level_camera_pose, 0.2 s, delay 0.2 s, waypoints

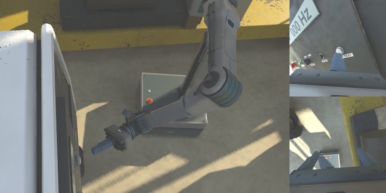R -276 1043 1332, 0 100 0, -1 0 100, 110. L -57 955 329, -79 -14 -59, -57 51 64, 0. Camera 2127, 10 86 50, 99 -12 0
R431761583500600500499500600110 L486739332421486441443551564000

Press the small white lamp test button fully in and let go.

L485739330
